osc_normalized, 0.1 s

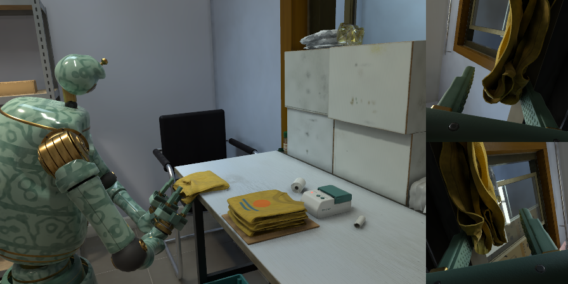R 511 -32 751, 70 18 69, -70 -1 71, 56. L 513 85 748, 64 -17 75, 76 0 -65, 56. Base. Camera 207 -1174 1228, 34 91 -24, 93 -36 -6

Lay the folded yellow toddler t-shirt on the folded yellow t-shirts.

[0.000, 0.000, 0.000, 0.000, 0.000, 0.000, -0.02, 0.000, 0.000, 0.000, 0.000, 0.000, 0.000, -0.02, 0.000, 0.000, 0.000]
